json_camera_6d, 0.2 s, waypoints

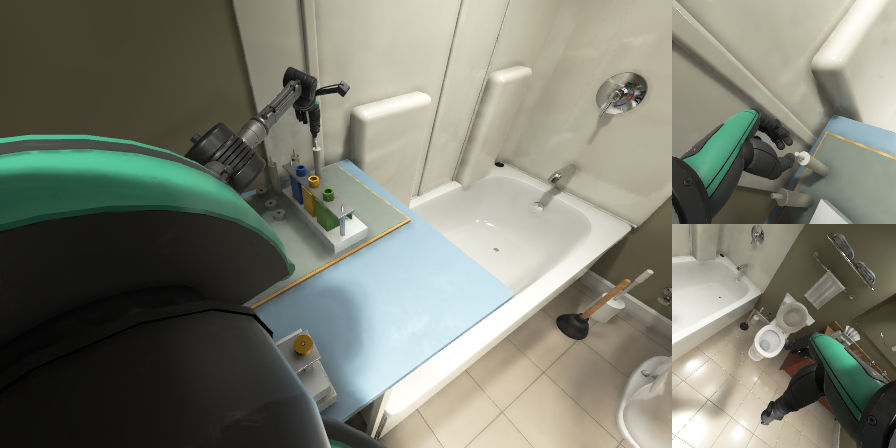R 585 118 -79, 2 73 68, 76 -46 46, 96, tips 15 -12 123, 21 106 124, 4 106 125, -13 107 122, -28 104 102. L -67 -290 850, 3 62 79, 4 79 -62, 11, tips 15 -35 123, 23 -60 125, 6 -62 125, -10 -40 66, -21 -39 59. Base. Head 50 42. Camera 557, -2 -73 -69
{"right": {"position": [0.585, 0.118, -0.079], "rotation": [-0.648, -0.510, 0.565, 0.761, -0.456, 0.461], "gripper": 0.096, "thumb": [0.015, -0.012, 0.123], "index": [0.021, 0.106, 0.124], "middle": [0.004, 0.106, 0.125], "ring": [-0.013, 0.107, 0.122], "little": [-0.028, 0.104, 0.102]}, "left": {"position": [-0.067, -0.290, 0.850], "rotation": [0.999, -0.045, 0.001, 0.036, 0.785, -0.618], "gripper": 0.011, "thumb": [0.015, -0.035, 0.123], "index": [0.023, -0.060, 0.125], "middle": [0.006, -0.062, 0.125], "ring": [-0.010, -0.040, 0.066], "little": [-0.021, -0.039, 0.059]}, "base": [0.000, 0.000, 0.000], "head": [0.866, 0.735]}

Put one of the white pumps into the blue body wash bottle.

{"right": {"position": [0.585, 0.118, -0.079], "rotation": [-0.649, -0.511, 0.564, 0.761, -0.457, 0.461], "gripper": 0.096, "thumb": [0.015, -0.012, 0.123], "index": [0.021, 0.106, 0.124], "middle": [0.004, 0.106, 0.125], "ring": [-0.013, 0.107, 0.122], "little": [-0.028, 0.104, 0.102]}, "left": {"position": [-0.066, -0.283, 0.861], "rotation": [0.997, -0.072, 0.041, 0.082, 0.797, -0.599], "gripper": 0.017, "thumb": [0.015, -0.030, 0.125], "index": [0.024, -0.063, 0.126], "middle": [0.006, -0.063, 0.125], "ring": [-0.010, -0.040, 0.066], "little": [-0.021, -0.039, 0.060]}, "base": [0.000, 0.000, 0.001], "head": [0.864, 0.733]}
